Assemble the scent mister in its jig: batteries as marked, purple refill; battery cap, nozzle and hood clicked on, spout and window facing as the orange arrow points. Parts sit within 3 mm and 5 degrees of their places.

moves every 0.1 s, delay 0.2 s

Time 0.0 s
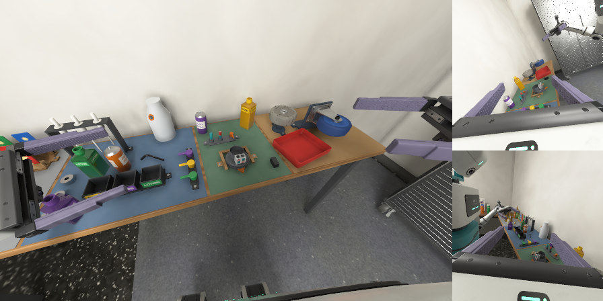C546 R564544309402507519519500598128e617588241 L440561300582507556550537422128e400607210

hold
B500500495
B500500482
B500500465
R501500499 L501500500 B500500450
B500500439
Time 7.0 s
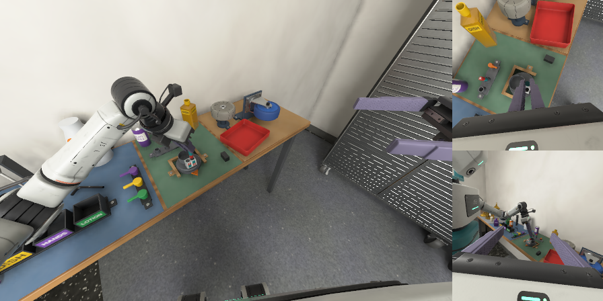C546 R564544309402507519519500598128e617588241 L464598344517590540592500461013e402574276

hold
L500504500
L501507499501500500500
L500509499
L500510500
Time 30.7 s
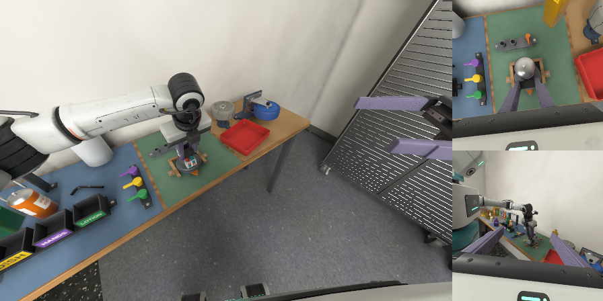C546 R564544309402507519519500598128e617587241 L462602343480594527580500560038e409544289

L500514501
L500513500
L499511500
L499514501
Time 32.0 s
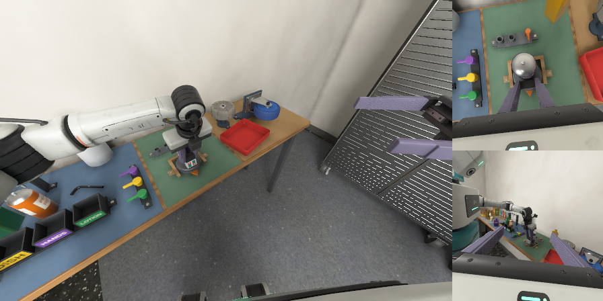C546 R564544309402507519519500598128e617587241 L462607343479594527580500561038e409547289

hold
hold
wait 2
L500492500
L500482500
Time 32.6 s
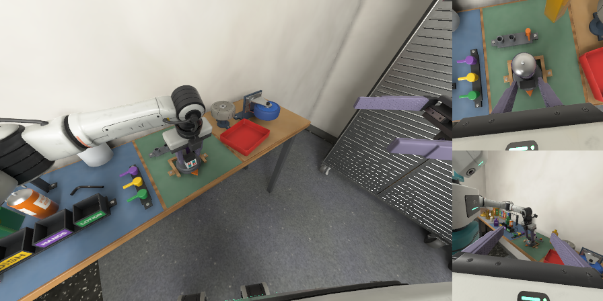C546 R564544309402507519519500598128e617587241 L462607343479594527580500560056e409547289

L499472501
L498464503500501500500
L494458510500502500500
L489459519500503500478
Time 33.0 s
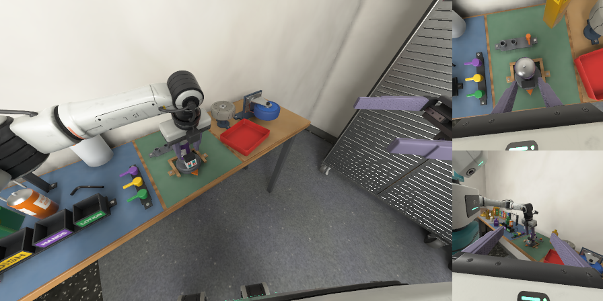C546 R564544309402507519519500598128e617587241 L461596343480594527580500560056e409541289

L482474531500506500500
L477492540500508500500
L475511542500508500500
L477524540501507500500
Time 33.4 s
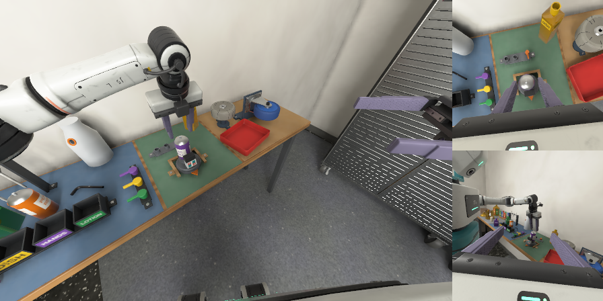C546 R564544309402507519519500598128e617587241 L454584355482594528585500553048e409535289

L480535536501507500500
L481539533501506500500
L483540530501506501500
L485537527502505501500
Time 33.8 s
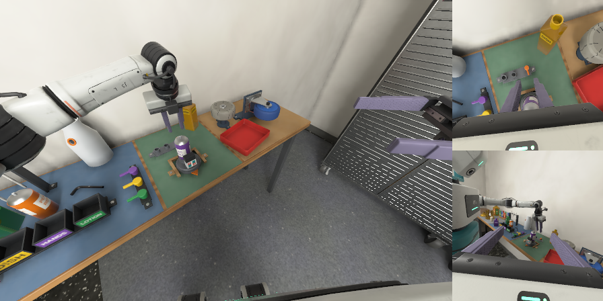C546 R564544309402507519519500598128e617587241 L445597371485595529590500544034e412541290

L490530519502503500500
L494523511501502500500
L498513505
hold
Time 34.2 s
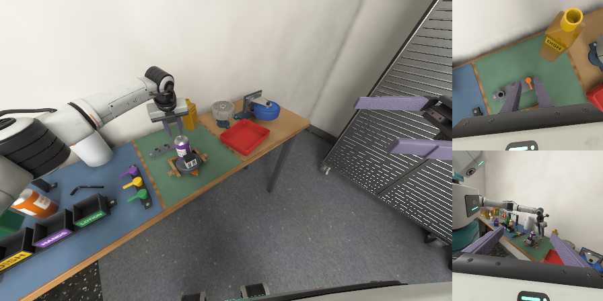C546 R564544309402507519519500598128e617587241 L440610380487594531592500540034e416546291

hold
hold
hold
L501508500
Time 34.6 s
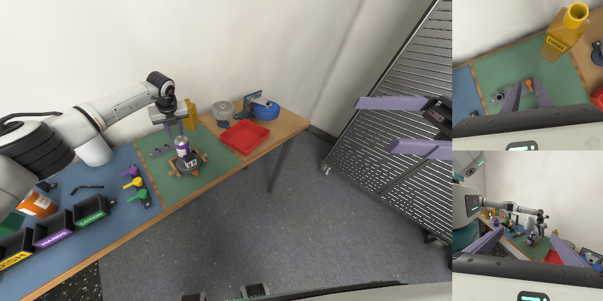C546 R564544309402507519519500598128e617587241 L440611380486594531592500539034e416547291

L502515500500501500466
L502517500
L500514500
L500508500
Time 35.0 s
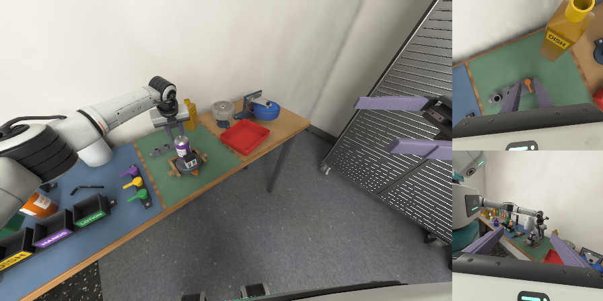C546 R564544309402507519519500598128e617587241 L440616380487594531592500538026e417549291

L499505500
hold
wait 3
L499504500500500500510
L499503500500500500509
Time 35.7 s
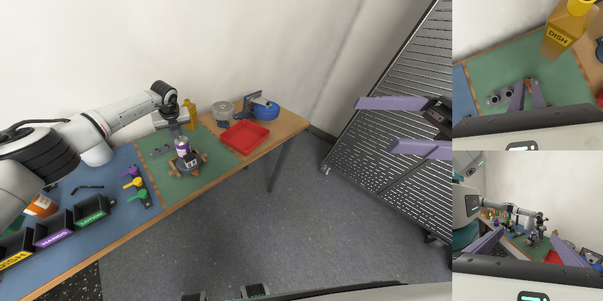C546 R564544309402507519519500598128e617587241 L440617381487594532592500538016e417550291

hold
L499505500
hold
hold
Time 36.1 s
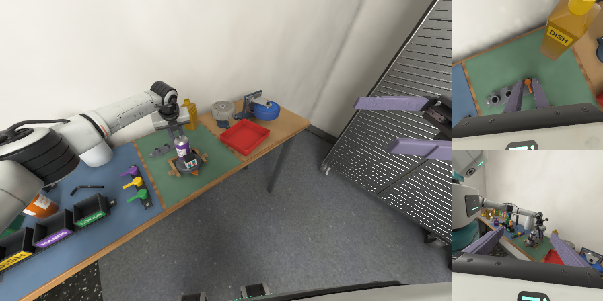C546 R564544309402507519519500598128e617587241 L440618380487594532592500538025e417550291

L500499500500500500475
L500500500
hold
hold
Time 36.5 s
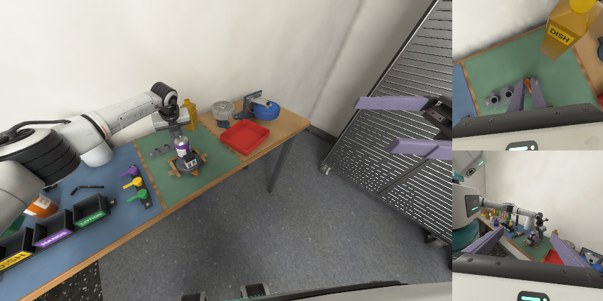C546 R564544309402507519519500598128e617587241 L440618380487594532592500538016e417550291

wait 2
L500492500
L500483499
L502472495
L505465491
L507458487
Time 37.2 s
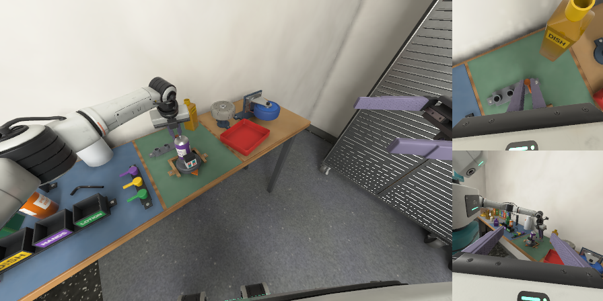C546 R564544309402507519519500598128e617587241 L441611379487594532592500538016e415547291

L509454483
L512454478
L513457473
L516462468
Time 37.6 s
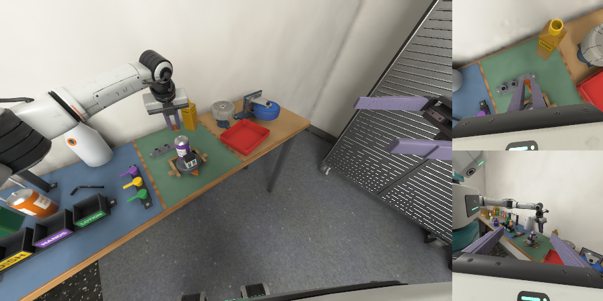C546 R564544309402507519519500598128e617587241 L445592372487594533592500538016e410539290

L518469465
L519482463
L519494464
L513507474498499499500
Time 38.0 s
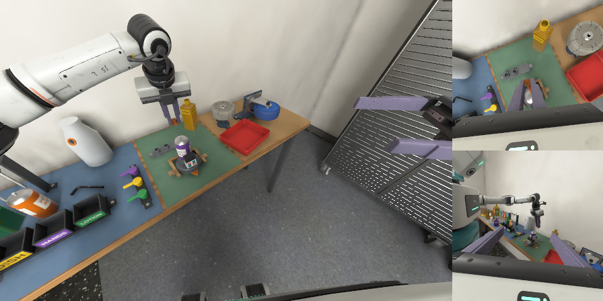C546 R564544309402507519519500598128e617587241 L452579357487593533592500538016e406533287

L507515486
L503513495
hold
hold
